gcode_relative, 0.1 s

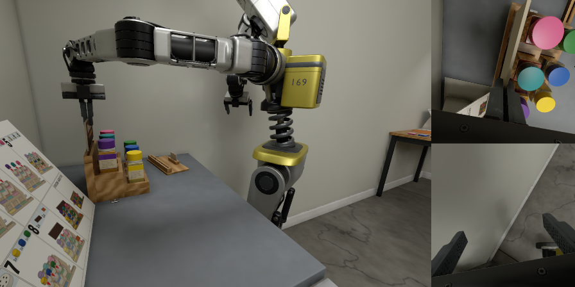R 255 -164 253, 12 -64 -76, -98 -19 0, 110. L 499 460 237, 1 0 -100, -50 -87 -1, 3. Base. Camera -195 779 344, 51 -82 -25, -84 -54 4

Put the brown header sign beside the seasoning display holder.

T2 G91 G1 X0.8 Y-0.2 Z-1.1 A0.2 B0.7 C0.0 S0.2
